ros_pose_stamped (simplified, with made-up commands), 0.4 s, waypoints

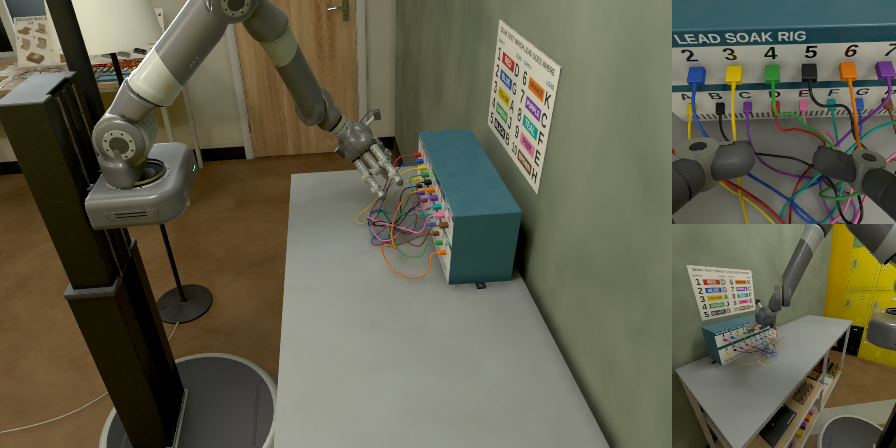R 685 178 192, 72 -4 -69, -10 -99 -4, 40, tips 0 -33 158, 30 122 159, 0 31 161, -30 124 157. Base. Camera 477 -1133 893, 3 83 -55, 100 -7 -5
pose: {position: {x: 0.6853, y: 0.1784, z: 0.1921}, orientation: {x: -0.918, y: 0.053, z: -0.393, w: 0.002}}
gripper: {position: 0.0404}
thumb: {thumb_x: 0.0000, thumb_y: -0.0328, thumb_z: 0.1582}
index: {index_x: 0.0303, index_y: 0.1221, index_z: 0.1594}
middle: {middle_x: 0.0000, middle_y: 0.0309, middle_z: 0.1605}
ring: {ring_x: -0.0303, ring_y: 0.1244, ring_z: 0.1569}
base: {forward: 0.0000, left: 0.0000, turn_left: 0.000}

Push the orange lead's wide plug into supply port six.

pose: {position: {x: 0.6853, y: 0.1967, z: 0.1888}, orientation: {x: -0.916, y: 0.058, z: -0.397, w: 0.003}}
gripper: {position: 0.0556}
thumb: {thumb_x: 0.0000, thumb_y: -0.0398, thumb_z: 0.1622}
index: {index_x: 0.0303, index_y: 0.1255, index_z: 0.1560}
middle: {middle_x: 0.0000, middle_y: 0.0389, middle_z: 0.1655}
ring: {ring_x: -0.0303, ring_y: 0.1241, ring_z: 0.1573}
